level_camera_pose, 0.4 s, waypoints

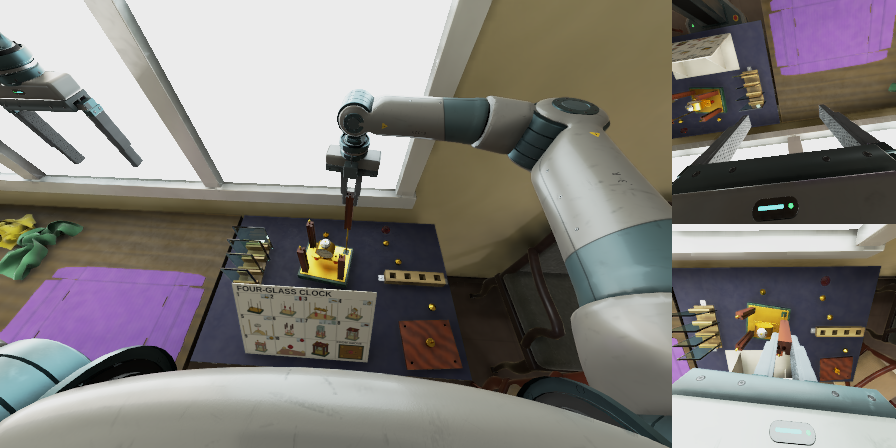R 42 497 444, 0 100 0, 98 0 -21, 21. L -520 327 416, 0 100 0, -100 0 7, 128. Base. Camera 1634, 0 81 58, 100 0 0
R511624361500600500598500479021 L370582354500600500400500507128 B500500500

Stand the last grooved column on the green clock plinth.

R511657361500600500598500479000
